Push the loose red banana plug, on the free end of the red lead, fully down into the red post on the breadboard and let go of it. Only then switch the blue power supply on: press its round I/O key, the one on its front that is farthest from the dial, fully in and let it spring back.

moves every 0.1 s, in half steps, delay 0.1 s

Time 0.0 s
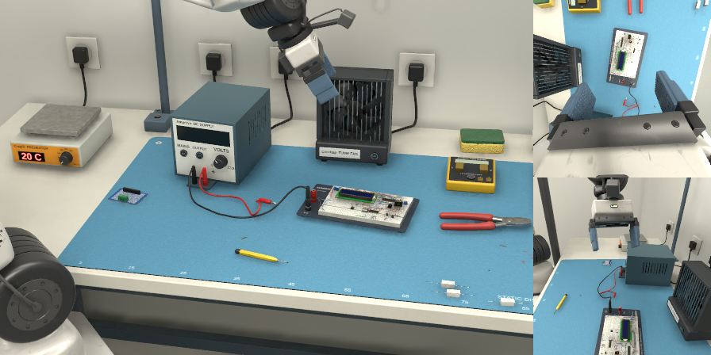C528 R525657639550586499497501400094e382555555

hold
R489508502501500496500
R470520507500500490479
R451542512499500484500
R439564514500500478467
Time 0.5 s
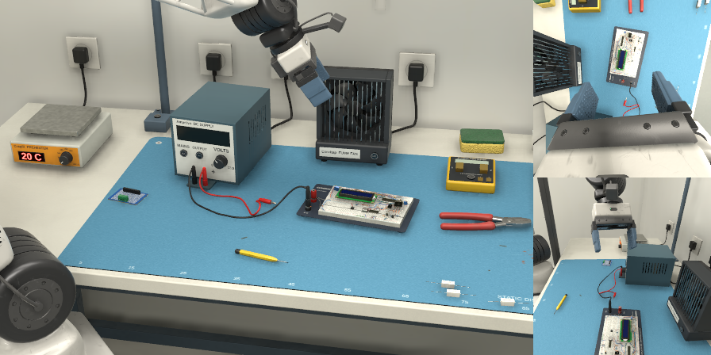C528 R521660640555584499497501400077e381556553

R437582514500500478500
R441588513500498478488
R445594511499498480500e495554483
R449596512499500480500
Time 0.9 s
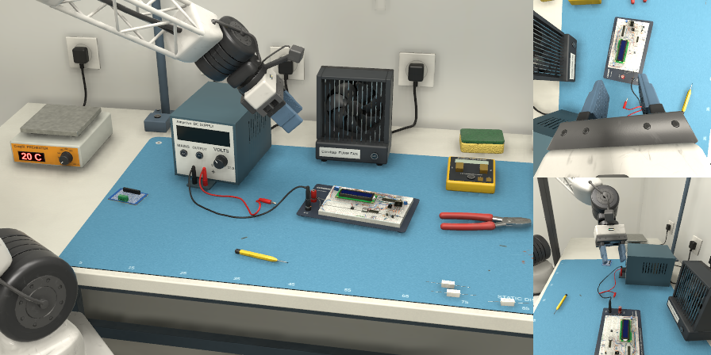C528 R508677643568573499498500400047e377563548

R454598511499500480500
R460600512501500480500
R468590513501500482500
R476572512501500484500e513552508
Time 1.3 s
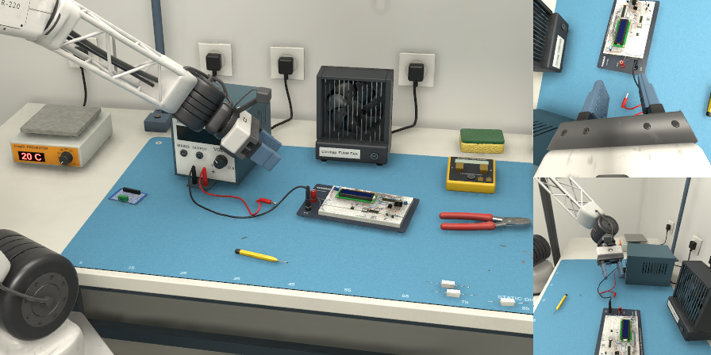C528 R499699646578563498498500400047e379576547

R487548508500500490500e507538505
R493526505e505518505
R498512502e504504503
hold
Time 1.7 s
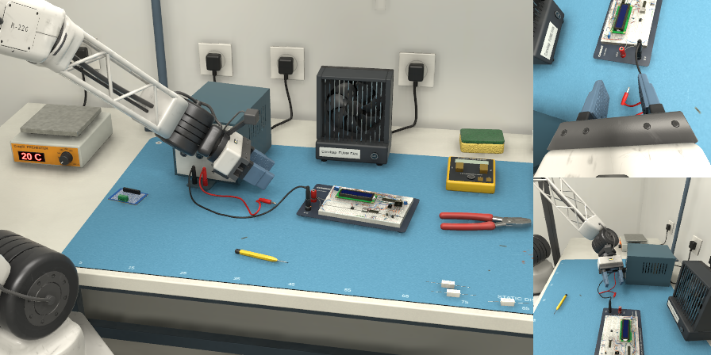C528 R496708648582557498498500400047e381583549

hold
R500504502500498500480
R501520504500496500500
R501536506500496500500
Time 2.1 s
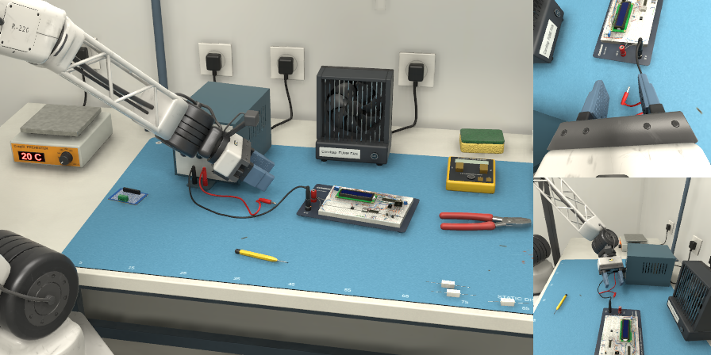C528 R496709648582557499499500400047e381584549

R501546504500494500500
R501546504
R502534502
R500522500500498500500
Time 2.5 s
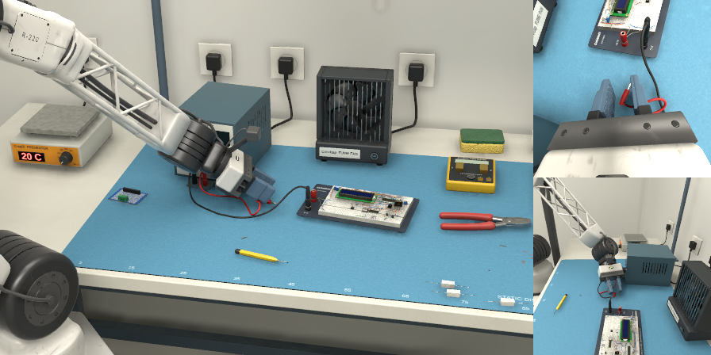C528 R497718649582558501502500400027e384587553

R500510500
hold
R500504500
R500504500500500500473
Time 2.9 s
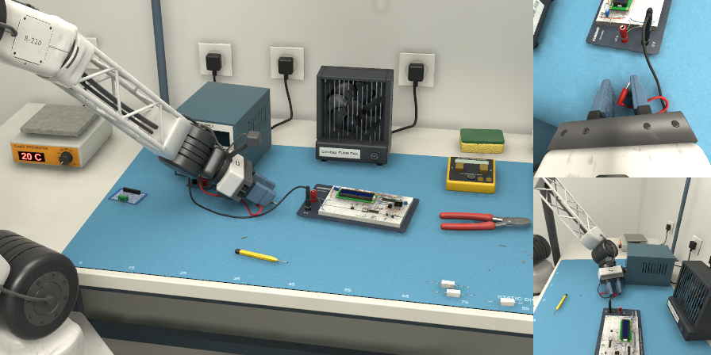C528 R497720649582557502502500400027e385588554

hold
hold
hold
hold
hold
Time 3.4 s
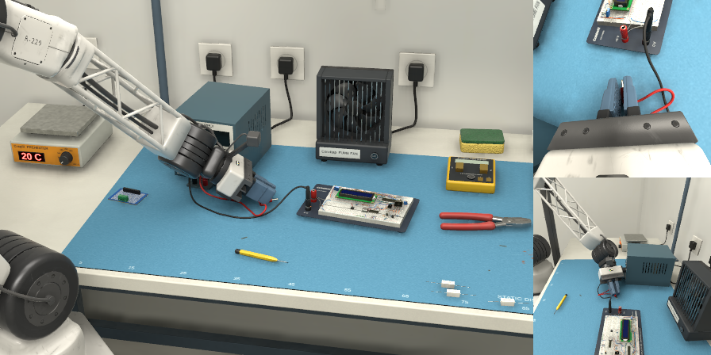C528 R497720649582557502502500400008e385588554

hold
hold
R500484498
R503462496504504501500
R507446497528520504500
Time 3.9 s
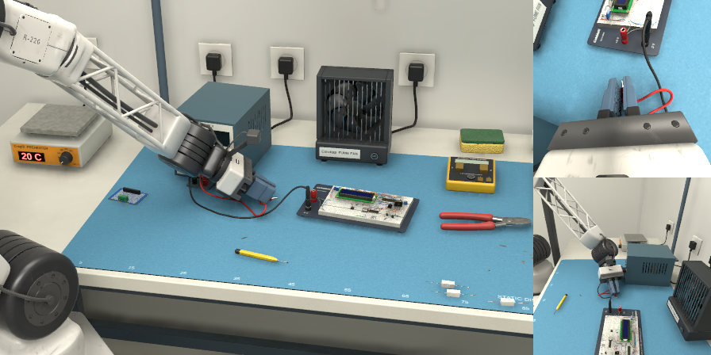C528 R497718649582557502502500400008e384588553

R511442496551540508500e470506463
R513448494565552509500e469518465
R515456494572556508500e473522469
R517462495574558508500e478524476
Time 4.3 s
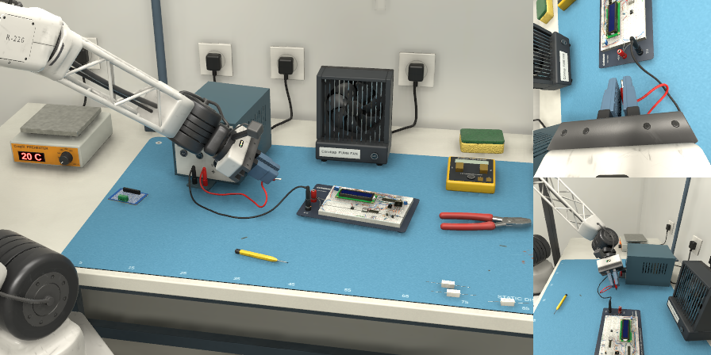C528 R499706648579561501472537412008e379588547

R517466495571560510500e479526480
R517474495569562509500
R519476497570562507500
R521482497570562507500
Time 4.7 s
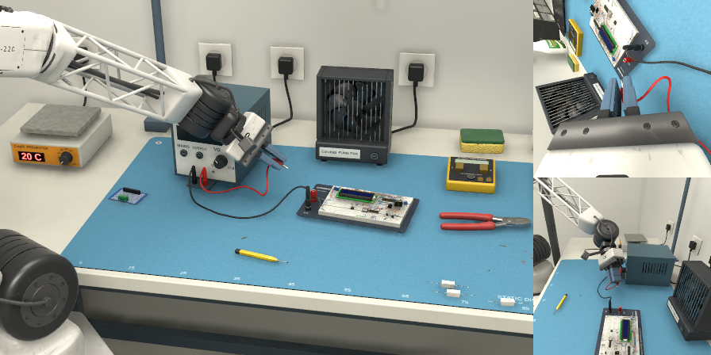C528 R503700647576565499439570463008e374594542

R521488497568564507500
R520492499568566507500
R520494499566566507500e495536503
R520500499566566507500e499538504
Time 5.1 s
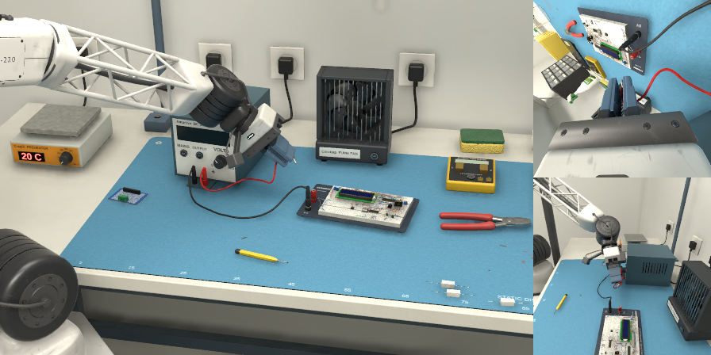C528 R507697646572570498435568532008e373600542

R520506501566568507500e504528511
R520512501564568506500e513510518
R520514501562570506500e517498521
R518518503560572506500e520494524
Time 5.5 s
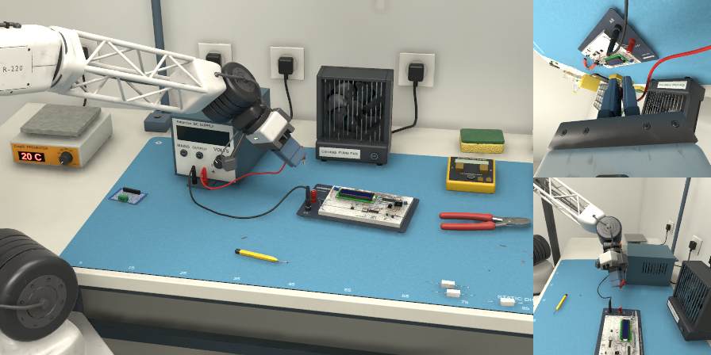C528 R512699646567574497464536586008e374606544

R516524503558568505500e522492524
R514528502544552503500e520486524
R512526500526532500500e521482522
R508522499512514500500e517480517
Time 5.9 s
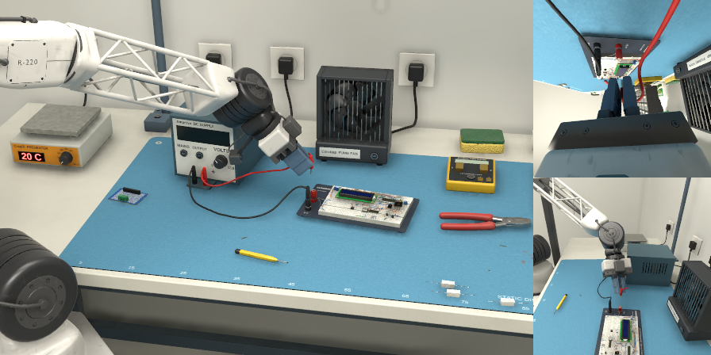C528 R515704647564577496505501600008e378604550

R502516498504504501500e512484512
hold
R500502500
hold
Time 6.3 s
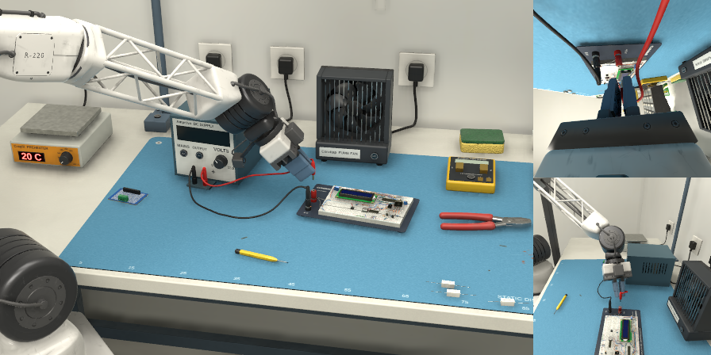C528 R516706647563577496509497600008e381600552

hold
R502512500e507494507
R502522498e514490512
R500524498e514488512
R500518500e512488512
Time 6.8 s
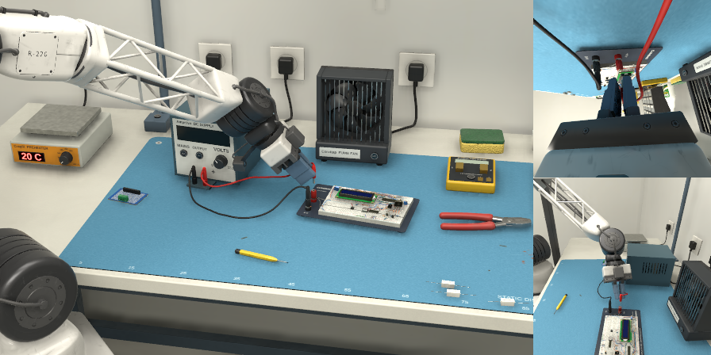C528 R516709646563577496509498600008e382599553

R500514502e512488512
R500512500e511486510
R500510500e511486510
R500508500e511486510
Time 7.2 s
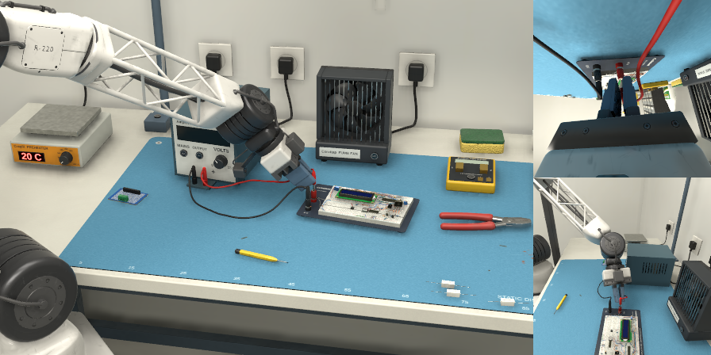C528 R516712647563577496509497600008e385597556

hold
hold
hold
R500510500e507496507
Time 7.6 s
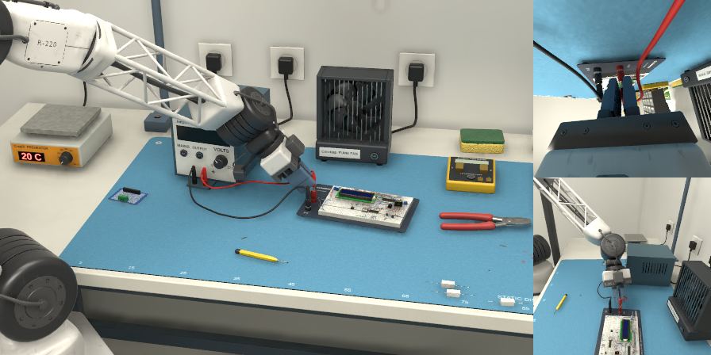C528 R516713647564577496509498600008e386595557

R500516500e512490512
R500520500e514490514
R500522500e516490515
R500524500e517490517
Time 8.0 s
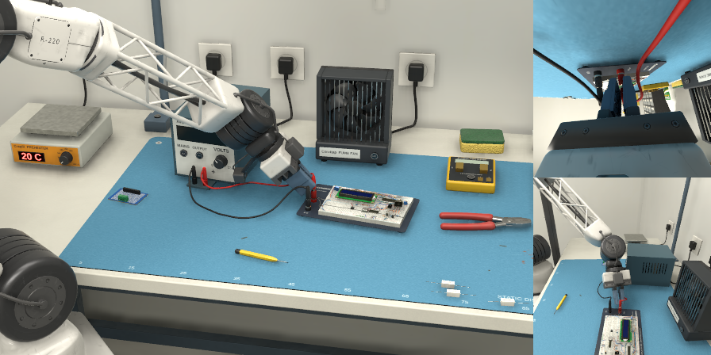C528 R516715647564576496509497600008e387593558

R500522500e517488517
R500520500
hold
hold
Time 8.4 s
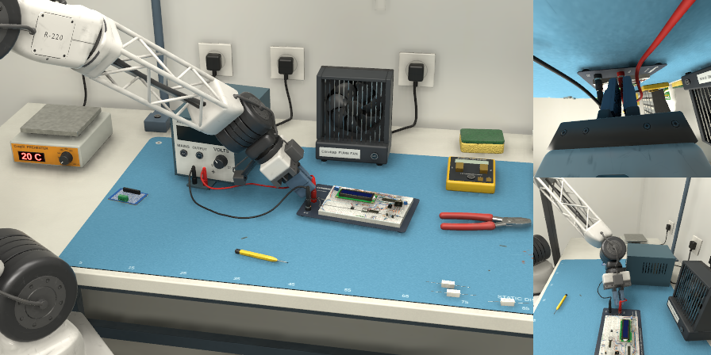C528 R516716647565576496509498600008e389591559

R500514500
R500508500
R500502500
R500500500
hold
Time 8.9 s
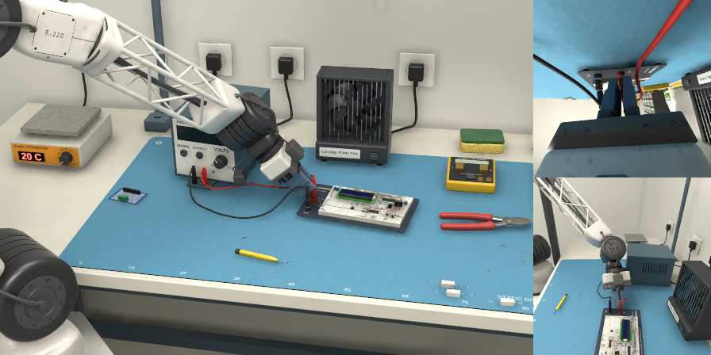C528 R516716647564577496509498600008e389590560

hold
R500500500500502500510
R500500500500502500507
hold
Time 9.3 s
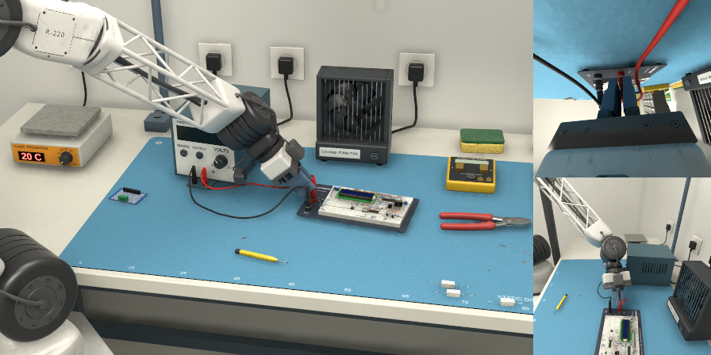C528 R516716647564577496510498600008e389590560

hold
hold
hold
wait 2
R484482499
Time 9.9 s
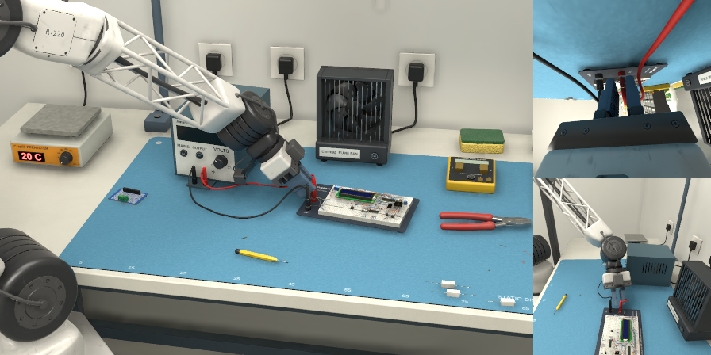C528 R516716647564577496510498599015e389590560

R465462500500496502500
R441450503498482512500
R422452504495466521485
R414460504494456525500
